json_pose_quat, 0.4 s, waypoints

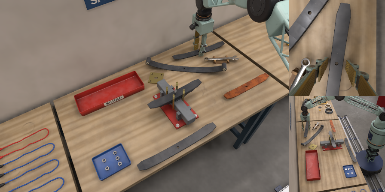R 1039 -229 25, 0 0 -100, 98 -18 0, 62. Base. Camera 224 538 960, 57 -23 -79, -48 -87 -9
{"arm": {"position": [1.039, -0.229, 0.025], "rotation": [0.001, -0.770, -0.639, 0.002], "gripper": 0.062}, "base": [0.000, 0.000, 0.000]}

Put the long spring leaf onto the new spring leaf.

{"arm": {"position": [1.039, -0.229, 0.024], "rotation": [0.000, -0.770, -0.639, 0.001], "gripper": 0.023}}
